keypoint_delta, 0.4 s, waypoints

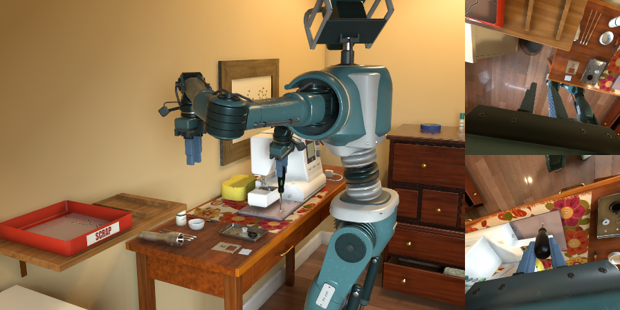R 176 434 1707, 1 96 26, -54 23 -81, 25. L -112 287 1285, 0 100 1, 48 -1 88, 24. Base. Camera 1382, 0 21 98, 100 2 0

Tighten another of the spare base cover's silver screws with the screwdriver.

R499503500497510464505491534 L500500501502500503498500495 B500500500
